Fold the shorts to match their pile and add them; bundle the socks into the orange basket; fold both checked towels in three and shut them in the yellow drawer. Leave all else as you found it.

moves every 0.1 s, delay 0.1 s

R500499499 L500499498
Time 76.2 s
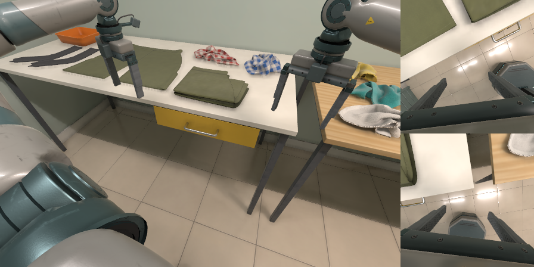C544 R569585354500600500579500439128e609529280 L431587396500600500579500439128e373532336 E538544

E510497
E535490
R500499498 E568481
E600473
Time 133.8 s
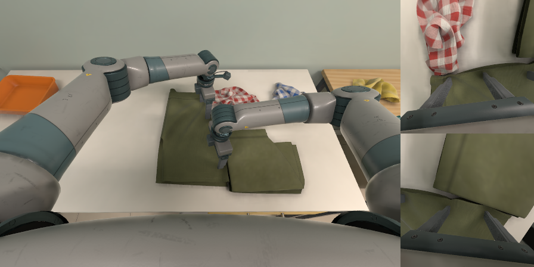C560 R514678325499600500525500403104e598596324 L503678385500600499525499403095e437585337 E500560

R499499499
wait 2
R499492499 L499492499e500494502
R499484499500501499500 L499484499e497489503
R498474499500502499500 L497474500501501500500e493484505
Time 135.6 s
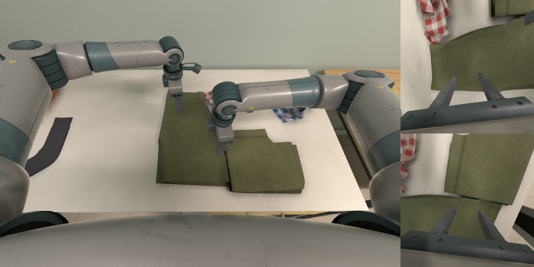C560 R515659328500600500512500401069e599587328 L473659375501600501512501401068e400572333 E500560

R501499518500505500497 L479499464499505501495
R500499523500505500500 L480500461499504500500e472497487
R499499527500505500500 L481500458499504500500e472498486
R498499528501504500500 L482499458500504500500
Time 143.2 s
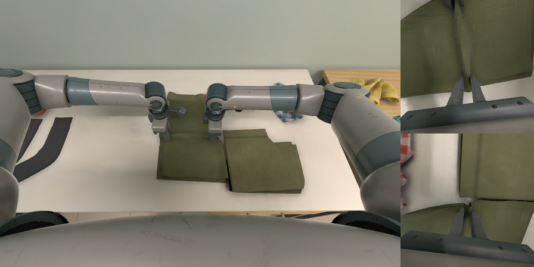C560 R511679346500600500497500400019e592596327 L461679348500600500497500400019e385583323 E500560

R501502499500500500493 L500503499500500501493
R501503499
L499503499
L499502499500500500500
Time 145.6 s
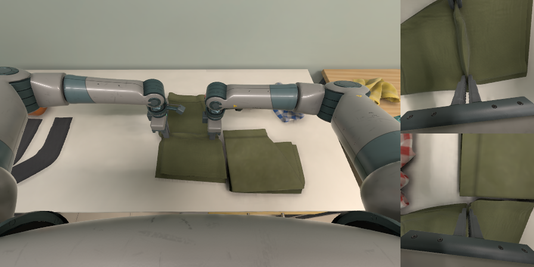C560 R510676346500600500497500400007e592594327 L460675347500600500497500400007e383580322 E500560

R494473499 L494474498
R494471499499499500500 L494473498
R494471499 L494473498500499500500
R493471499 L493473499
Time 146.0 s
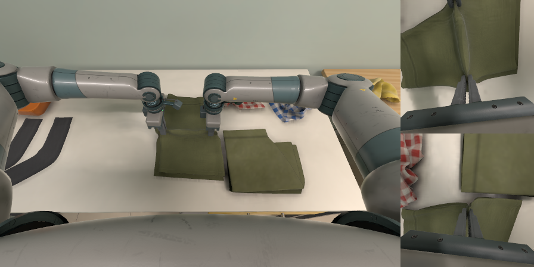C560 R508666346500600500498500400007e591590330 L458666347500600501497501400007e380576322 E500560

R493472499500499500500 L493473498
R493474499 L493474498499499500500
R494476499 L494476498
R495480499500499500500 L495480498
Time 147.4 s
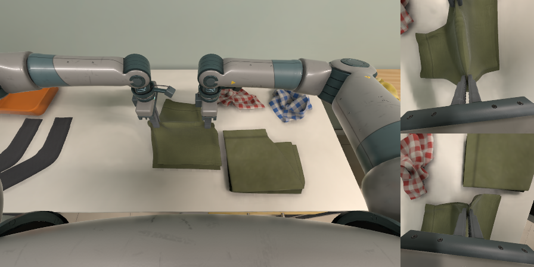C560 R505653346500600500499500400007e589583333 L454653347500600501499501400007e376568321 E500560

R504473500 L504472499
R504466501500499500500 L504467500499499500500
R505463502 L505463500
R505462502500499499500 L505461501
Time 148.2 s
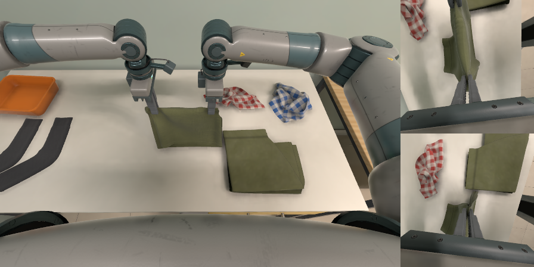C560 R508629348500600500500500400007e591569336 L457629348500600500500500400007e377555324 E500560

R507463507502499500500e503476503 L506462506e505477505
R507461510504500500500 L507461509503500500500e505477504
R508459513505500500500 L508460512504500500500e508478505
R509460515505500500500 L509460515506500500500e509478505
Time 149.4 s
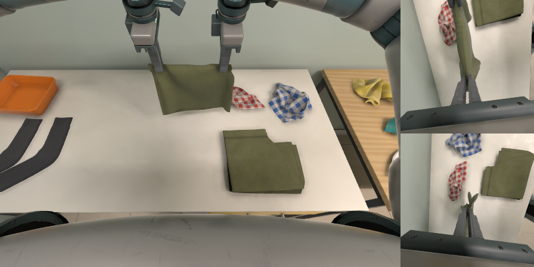C560 R516600367500599517500517401007e597546336 L465600367500599516500516401007e385537328 E500560

R510494531506500500500 L509494531507499500500
R510495533506500500500 L509494533507500500500
R509495535507500500500 L509495535507500500500
R509495537507500500500 L509495537507500500500
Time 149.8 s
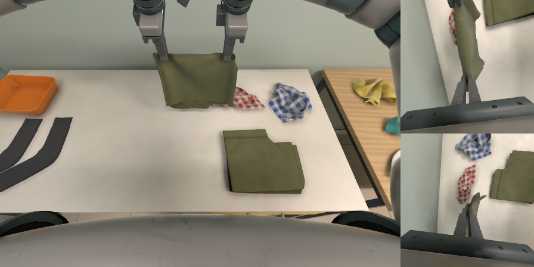C560 R519598380500597524500524403007e599545335 L469598380500597524500524403007e390537331 E500560

R510496539507500499500 L510496539507500500500
R510496541507500500500 L510496541507500500500e520501509
R510496542507499500500 L510496542507500500500e521501509
R509496541507500500500 L508496541507500500500e520499508
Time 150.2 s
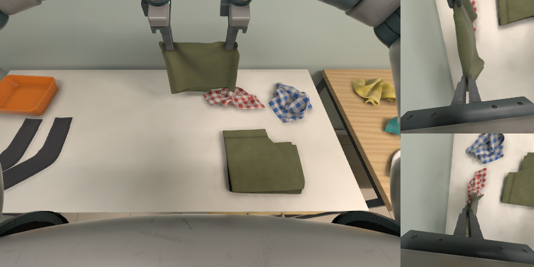C560 R523597394500595531500531405007e598545335 L472597394500595531500531405007e397537334 E500560

R508497538506500500500 L508496538506500500500
R506497531505500500500 L506497531505500500500
R505498523504500500500 L504498524504500500500
R503498513 L502498513
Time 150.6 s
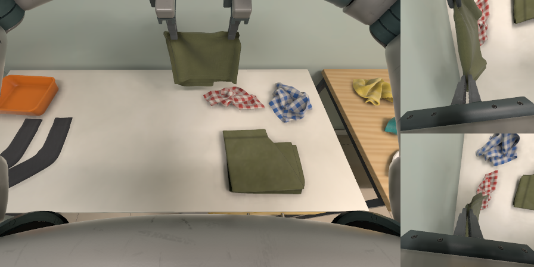C560 R525597405500593535500535407007e596545336 L474597405500594535500535406007e402537336 E500560

L501498505
hold
hold
L500498499501500500500
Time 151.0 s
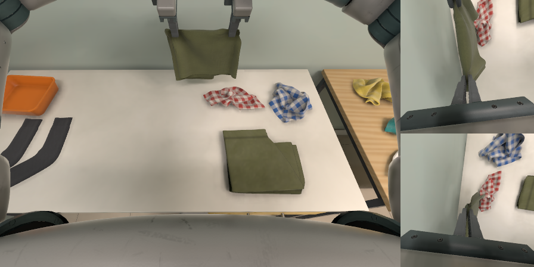C560 R525597408500593537500537407007e596545336 L475597408500593537500537407007e403537336 E500560

hold
hold
hold
hold
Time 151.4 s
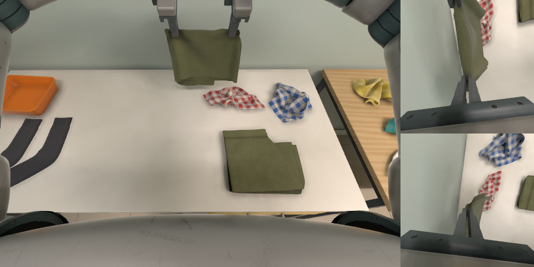C560 R525597408500593537500537407007e596545336 L475597408500593537500537407007e403537336 E500560

hold
hold
hold
hold
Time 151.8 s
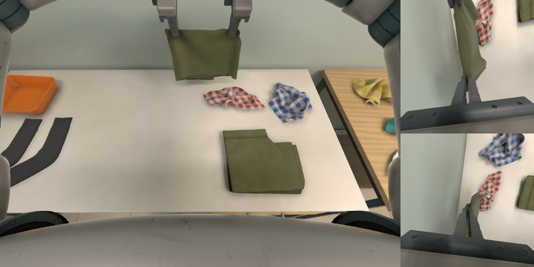C560 R525597408500593537500537407007e596545336 L475597408500593537500537407007e403537336 E500560

hold
hold
hold
hold
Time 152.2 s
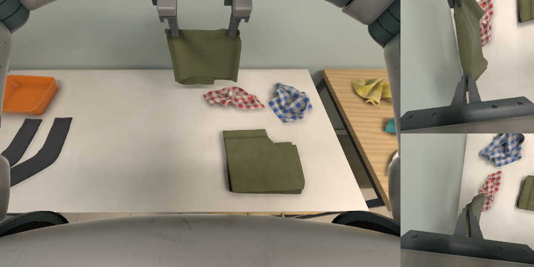C560 R525597408500593537500537407007e596545336 L475597408500593537500537407007e403537336 E500560

hold
hold
hold
hold
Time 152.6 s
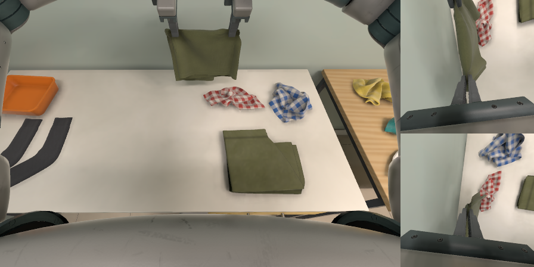C560 R525597408500593537500537407007e596545336 L475597408500593537500537407007e403537336 E500560

hold
hold
hold
hold
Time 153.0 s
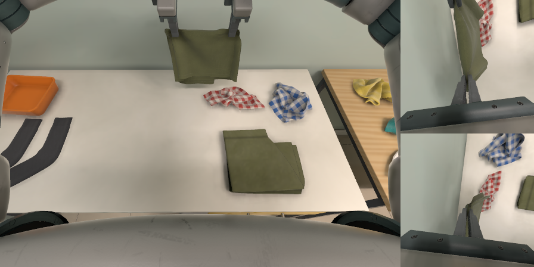C560 R525597408500593537500537407007e596545336 L475597408500593537500537407007e403537336 E500560

hold
hold
hold
hold
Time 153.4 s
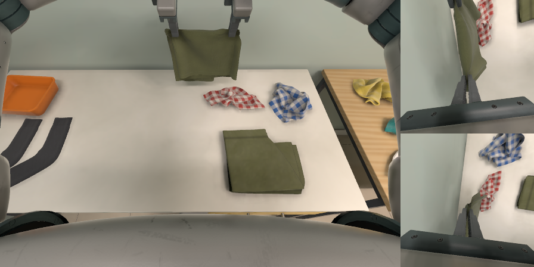C560 R525597408500593537500537407007e596545336 L475597408500593537500537407007e403537336 E500560

hold
hold
hold
hold
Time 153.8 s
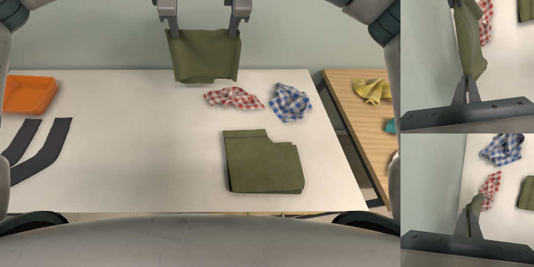C560 R525597408500593537500537407007e596545336 L475597408500593537500537407007e403537336 E500560

hold
hold
hold
hold
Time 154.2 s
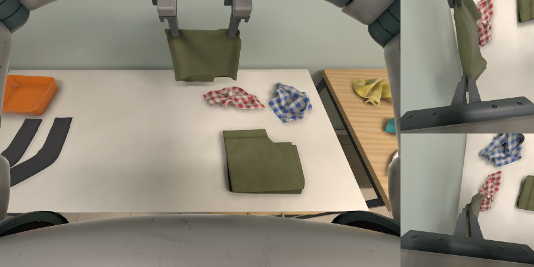C560 R525597408500593537500537407007e596545336 L475597408500593537500537407007e403537336 E500560

hold
hold
hold
hold
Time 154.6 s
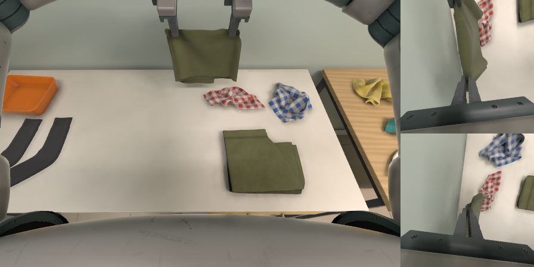C560 R525597408500593537500537407007e596545336 L475597408500593537500537407007e403537336 E500560

hold
hold
hold
hold
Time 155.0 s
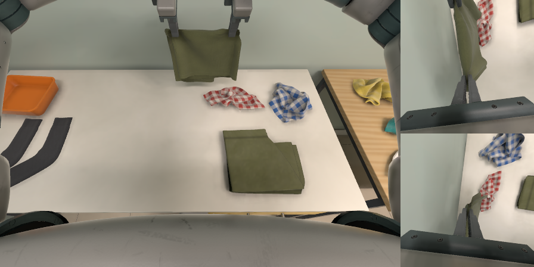C560 R525597408500593537500537407007e596545336 L475597408500593537500537407007e403537336 E500560

hold
B499499500
B494493500
B487484500
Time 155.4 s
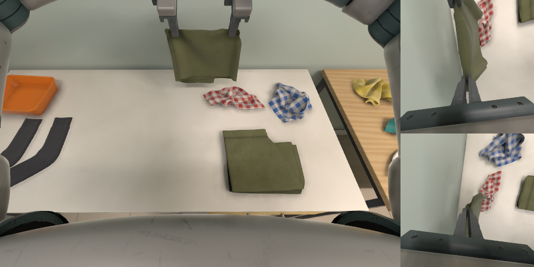C560 R526597408500593537500537407007e597545335 L475597408500593537500537407007e404537336 E500560

L502497496 B479475500
B473467500
R505497496501500500500 B467460500
B462454501
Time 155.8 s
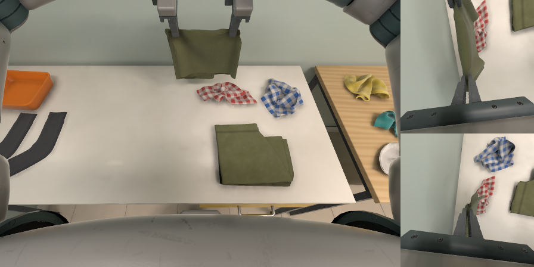C560 R526596407500593537500537407007e597545335 L475596407500593537500537407007e404537336 E500560

B458450501
L499499499501499500500 B457448501
B457448500
L500499499 B458450500
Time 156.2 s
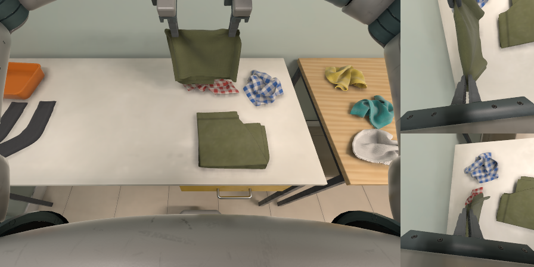C560 R525597408500593537500537407007e596545336 L475596408500593538501538407007e403537336 E500560

B461453500
B465458500
B470464500
B476471501
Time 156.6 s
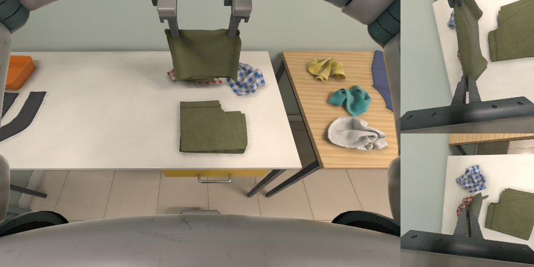C560 R525597408500593537500537407007e593545338 L475597408500593538501538407007e400537339 E500560

B484480501
B491489500
hold
hold
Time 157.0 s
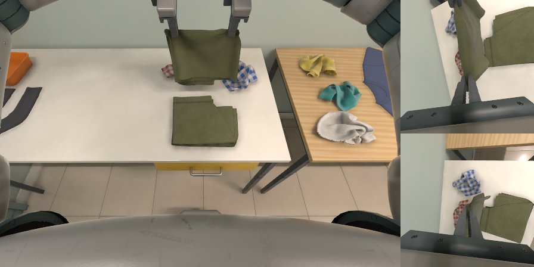C560 R525597409500593537500537407007e594545337 L474597408500593538501538407007e402538337 E500560

hold
hold
hold
hold
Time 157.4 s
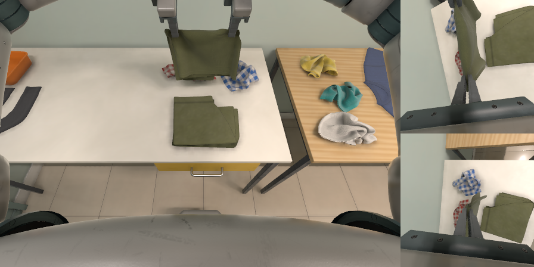C560 R525597408500593537500537407007e596545336 L475597408500593538501538407007e403537336 E500560

hold
hold
hold
hold
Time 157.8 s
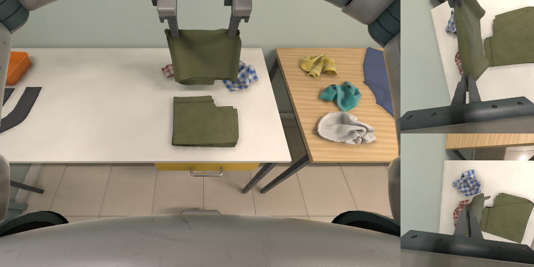C560 R525597408500593537500537407007e596545336 L475597408500593538501538407007e403537336 E500560

hold
hold
hold
hold
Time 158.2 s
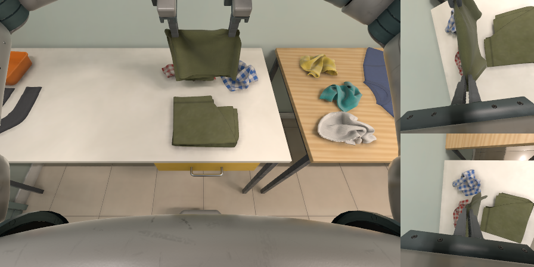C560 R525597408500593537500537407007e596545336 L475597408500593538501538407007e403537336 E500560

hold
hold
E500489
E500472
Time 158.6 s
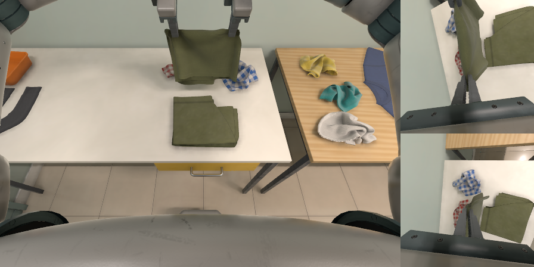C560 R525597408500593537500537407007e596545336 L475597408500593538501538407007e403538336 E500560

E500458
E500461
hold
hold
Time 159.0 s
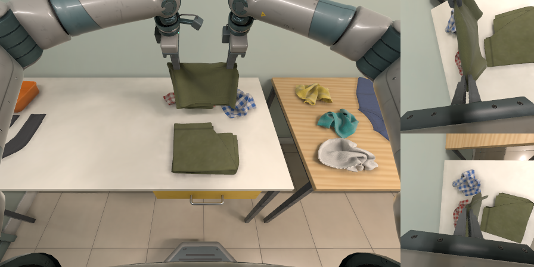C552 R525600406500593537500537407007e596548334 L475600406500593538501538407007e403540334 E500551

hold
hold
hold
hold
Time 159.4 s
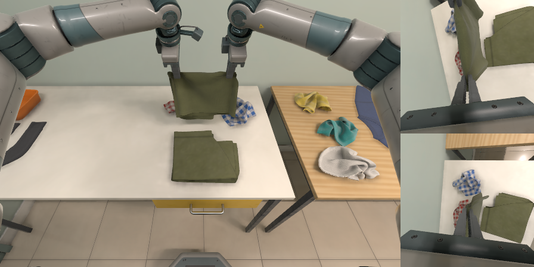C550 R525600406500593537500537407007e596548334 L475600405500593538501538407007e403541334 E500550

hold
hold
hold
hold
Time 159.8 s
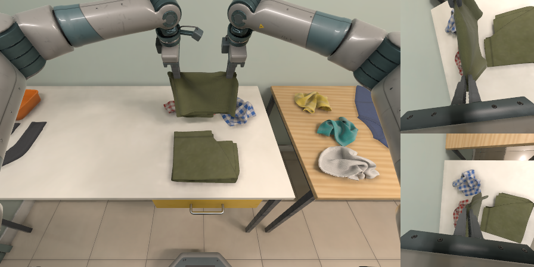C550 R525600406500593537500537407007e596548334 L475600405500593538501538407007e403541334 E500550

hold
hold
hold
hold
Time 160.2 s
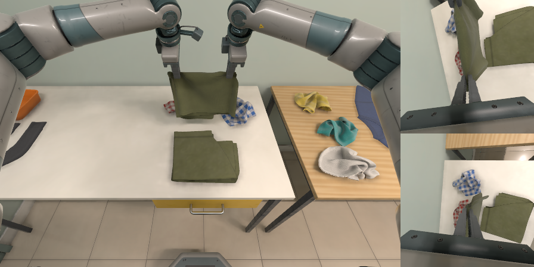C550 R525600406500593537500537407007e596548334 L475600405500593538501538407007e403541334 E500550

hold
hold
hold
hold
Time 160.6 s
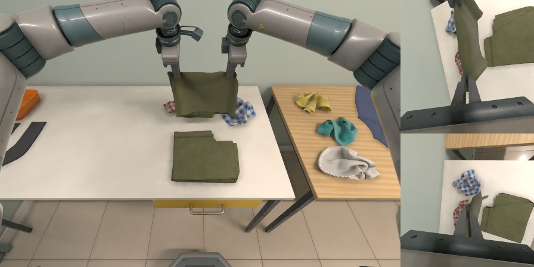C550 R525600406500593537500537407007e596548334 L475600405500593538501538407007e403541334 E500550

hold
hold
hold
hold
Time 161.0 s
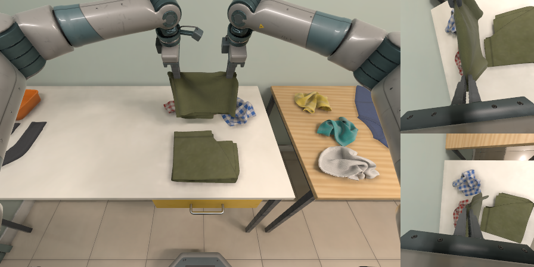C550 R525600406500593537500537407007e596548334 L475600405500593538501538407007e403541334 E500550

hold
hold
hold
hold
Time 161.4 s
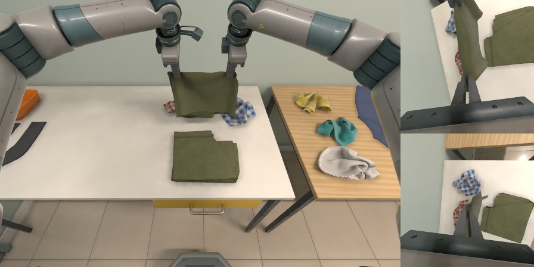C550 R525600406500593537500537407007e596548334 L475600405500593538501538407007e403541334 E500550

hold
hold
hold
hold
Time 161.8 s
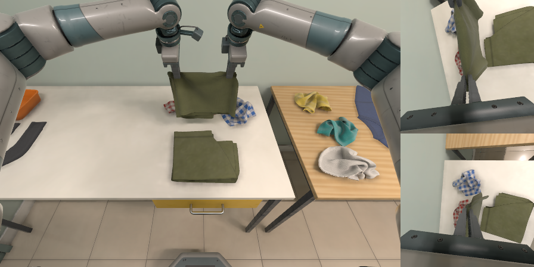C550 R525600406500593537500537407007e596548334 L475600405500593538501538407007e403541334 E500550

hold
R500502501 L500502501
R499506505 L499506504
R499511508501500500500 L499511507501500500500
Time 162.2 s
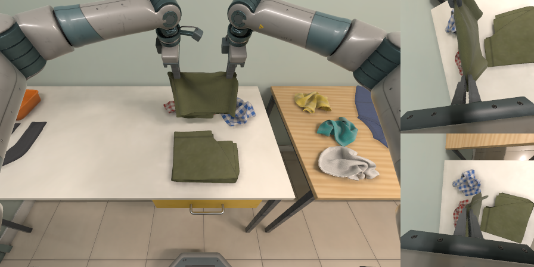C550 R525601406500593537500537407007e595549334 L475601406500593537501537407007e403541334 E500550

R499514511502499500500 L498514509502499500500
R499517511 L498518509
R499519509502499499500 L498519507502499500500
R499520507502499499500 L499520505502499499500
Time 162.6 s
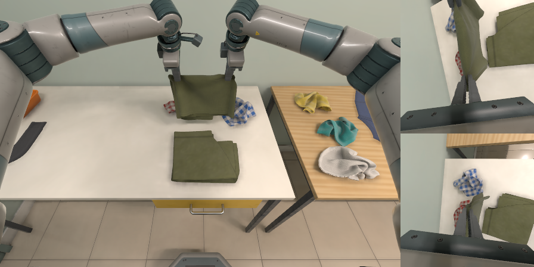C550 R525606410500592538501538408007e594551334 L474606409500592538501538408007e404544334 E500550

R499520505 L499520503503499499500
R499520502502499500500 L499521501
R499521499 L499521498
R500522494502500500500 L500521494
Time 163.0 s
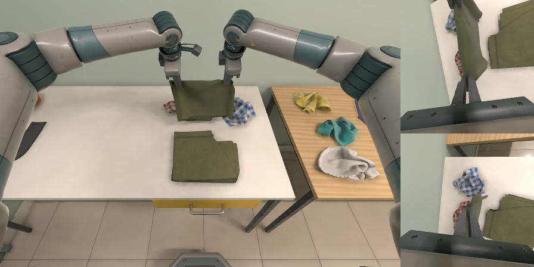C550 R525615412500592540502540408007e594556334 L474615410500591541502541409007e404550335 E500550

R500521490 L500521490
R500520486 L500520486
R500518483 L500519483e495510498
R500516482 L500516482501500500500e495507498
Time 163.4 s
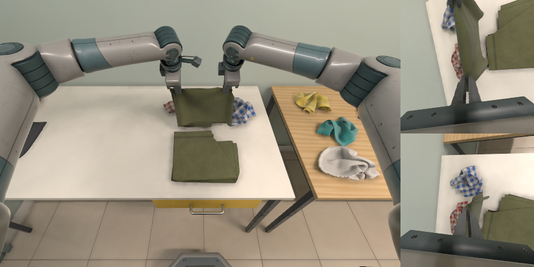C550 R525622408500591541502541409007e596561333 L474623407500591541502541409007e402554334 E500550

R500515481501500500500 L500514481502500500500
R501513480502500500500 L500512480502500500500
R501511479503500500500 L500511479503500500500
R500509477503500500500 L500510477
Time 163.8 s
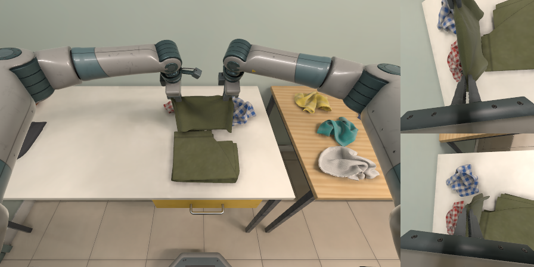C550 R525627403500591542502542409007e598563332 L474627401500591542502542409007e399556333 E500550

R500509476 L500510476502500500500
R500509476502500500500 L500509476502500500500
R501510477503500500500 L500509477503500500500
R500510477 L500510477503500500500
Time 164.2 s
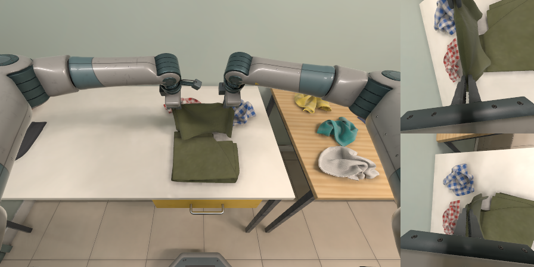C550 R525631395500589545502545411007e602566330 L474631394500589545502545411007e396558332 E500550

R501510477503500499500 L500510478503500500500
R500510478503500500500 L500510478503500500500
R500510478504500500500 L500510478503500500500
R500511478503500500500 L500511478504500500500
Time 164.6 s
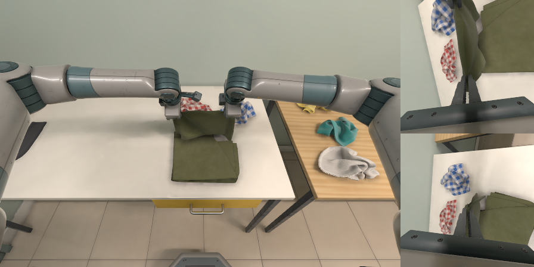C550 R525635387500587549502549413007e606571328 L474635386501588548502548412007e393562330 E500550

R501511478503500500500 L501511478
R501510480503500500500 L501509480503500501500e500508499
R501508482503500500500 L501508482503499500500e499506499
R500507485 L500507485503499500500
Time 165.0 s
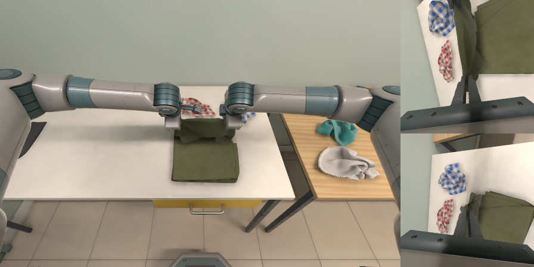C550 R525639380500586552502552414007e608574326 L475639379500586552502552414007e392566330 E500550

R500504488502500500500 L500505488
R500502492 L500502493
L500500496
hold
